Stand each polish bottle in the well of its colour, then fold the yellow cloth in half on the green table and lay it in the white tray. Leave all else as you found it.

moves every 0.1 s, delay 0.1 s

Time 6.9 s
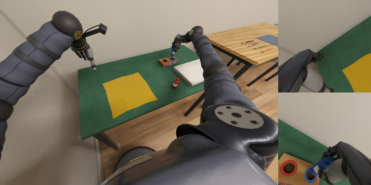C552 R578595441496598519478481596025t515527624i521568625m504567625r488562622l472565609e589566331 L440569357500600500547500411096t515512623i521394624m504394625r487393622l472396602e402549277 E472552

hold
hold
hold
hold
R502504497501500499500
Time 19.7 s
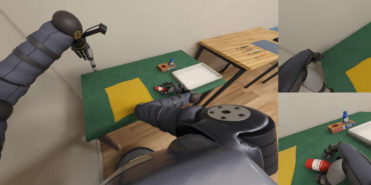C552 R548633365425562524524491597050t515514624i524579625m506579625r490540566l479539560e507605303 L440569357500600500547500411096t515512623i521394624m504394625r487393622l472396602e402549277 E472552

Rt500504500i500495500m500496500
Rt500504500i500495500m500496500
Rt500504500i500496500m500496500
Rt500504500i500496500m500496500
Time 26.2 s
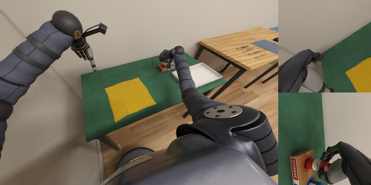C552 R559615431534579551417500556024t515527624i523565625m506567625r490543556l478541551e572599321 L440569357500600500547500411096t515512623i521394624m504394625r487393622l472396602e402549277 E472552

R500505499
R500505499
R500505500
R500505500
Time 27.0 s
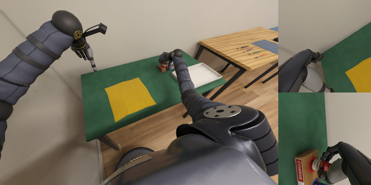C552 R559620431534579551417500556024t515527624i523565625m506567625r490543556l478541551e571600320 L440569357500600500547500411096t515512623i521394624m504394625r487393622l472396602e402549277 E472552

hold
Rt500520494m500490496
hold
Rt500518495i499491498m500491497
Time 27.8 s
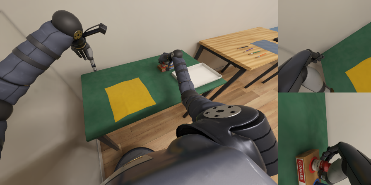C552 R559621431534579551417500556027t515525624i524566625m505568625r490543556l478541551e571601320 L440569357500600500547500411096t515512623i521394624m504394625r487393622l472396602e402549277 E472552

Rt500497500i500504500m500504500
Rt500497500
Ri500503500m500502500r500499502l500499501
Ri500502500r500497503l501497503
Rr500498506l501498505
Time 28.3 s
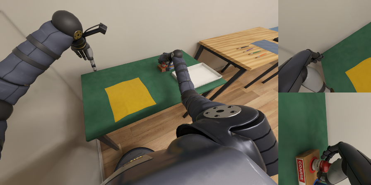C552 R559621431534579551417500556035t515522624i524571625m505572625r490542556l478541551e571601320 L440569357500600500547500411096t515512623i521394624m504394625r487393622l472396602e402549277 E472552

Ri500501500m501501500r500499504
Rr500500503
Rr500500502l500501503
Rr500500502l500500504
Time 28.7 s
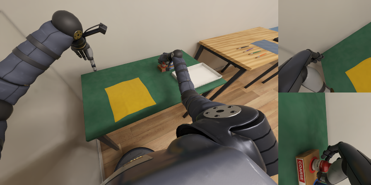C552 R559621431534579551417500556036t515521624i524572625m506573625r490540562l479539556e571601320 L440569357500600500547500411096t515512623i521394624m504394625r487393622l472396602e402549277 E472552

Rr500500502l500500503
Rt500498500i500502500m500501500r500500502
R500495500t500490500i500510500m500510500r500500502
R500487500t500488500i500512500m500511500r500500502
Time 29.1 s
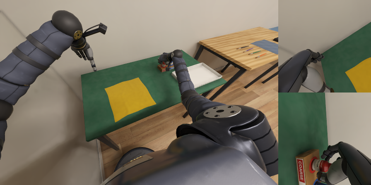C552 R559621431534579551417500556037t515521624i524573625m507573625r490540564l478539559e571601320 L440569357500600500547500411096t515512623i521394624m504394625r487393622l472396602e402549277 E472552

R500476500i500509500
R500465500
R500460499
R500460499
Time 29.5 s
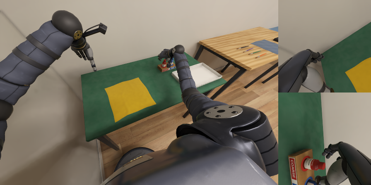C552 R559611431534579551417500556059t515510624i524584625m507584625r490540566l478539559e572598322 L440569357500600500547500411096t515512623i521394624m504394625r487393622l472396602e402549277 E472552

R500467500
R500477500
R500489500
R500496500
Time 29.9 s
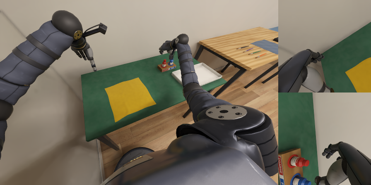C552 R559597431534579551417500556060t515509624i524584625m507584625r490540566l478539559e573592326 L440569357500600500547500411096t515512623i521394624m504394625r487393622l472396602e402549277 E472552

hold
R500500500
hold
Rt500499500i500502500m500501500
Rt500494501i499508501m499505500r500499505l501499503
Rt500486501i498516501m499512501r499505532l501498519
Rt500482499i498516500m498518500r497534553l499514542
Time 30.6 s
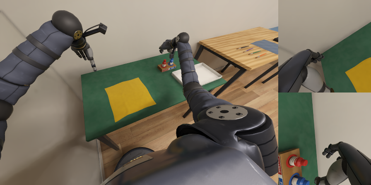C552 R559596431534579551417500556067t515506625i523589626m506587625r490539569l479538561e573592326 L440569357500600500547500411096t515512623i521394624m504394625r487393622l472396602e402549277 E472552

Rt500485498i498513498m498517500r496556549l493549544
Rr497561524l493562525
Rr501532505l495546505
Rr501516498l499524494
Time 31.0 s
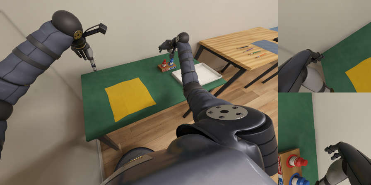C552 R559596431534579551417500556096t515489623i521604625m504605626r486596623l473588608e573592326 L440569357500600500547500411096t515512623i521394624m504394625r487393622l472396602e402549277 E472552

Rr501507499l500510496
Rl500506497
hold
hold
hold
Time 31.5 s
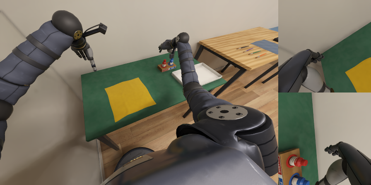C552 R559596431534579551417500556096t515488623i521604625m504606626r487606622l472604603e573592326 L440569357500600500547500411096t515512623i521394624m504394625r487393622l472396602e402549277 E472552

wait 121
Le505511503
Le511526505
Le515531506
L500500500e517528506
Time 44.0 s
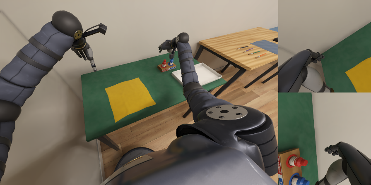C552 R559596431534579551417500556096t515488623i521604625m504606626r487606622l472604602e573592326 L440569357500600500547500411096t515512623i521394624m504394625r487393622l472396602e405554278 E472552

Le519526506
Le522525506
Le522523505
Le515514503
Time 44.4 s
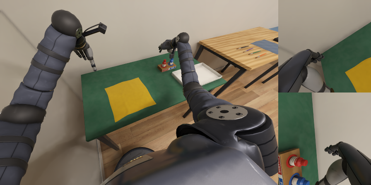C552 R559596431534579551417500556096t515488623i521604625m504606626r487606622l472604602e573592326 L440569357500600500546500411096t515512623i521394624m504394625r487393622l472396602e413566281 E472552

hold
hold
hold
hold
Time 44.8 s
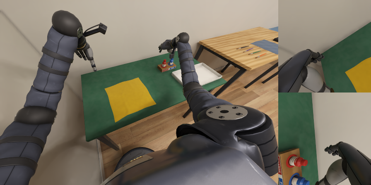C552 R559596431534579551417500556096t515488623i521604625m504606626r487606622l472604602e573592326 L440569357500600500547500412096t515512623i521394624m504394625r487393622l472396602e417570282 E472552

hold
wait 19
R494500497499500500500e502499500 L499501500
R485500493497501502500e504499499 L498502500e495498498
R475500487495502504500 L497504500e492497497
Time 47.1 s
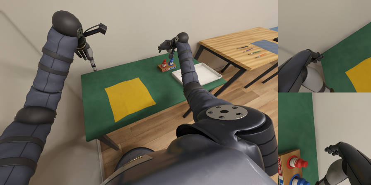C552 R557596430534580550417500556096t515488623i521604625m504606626r487606622l472604602e573592326 L440569357500600500546500411096t515512623i521394624m504394625r487393622l472396602e417570282 E472552

R466499482494503505500 L496504500e492497497
R459500480493503506500 L495505500500501500500e492499496
R457500479492503506500 L495506500e492500496
R457500478492504506500 L495507501e492499496
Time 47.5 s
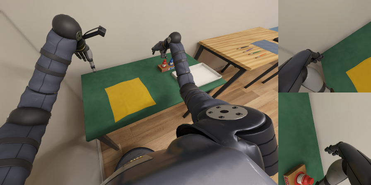C552 R542597423529587540420499559096t515488623i521604625m504606626r487606622l472604602e569594326 L438571357500600500546500411096t515512623i521394624m504394625r487393622l472396602e413569280 E472552

R457501478492504507500 L496506501e492498496
R457500478492503507500 L495506501e492499496
R457500478492503506500 L495506500500501500500e492499496
R456500479492504506500 L495506500e492498496
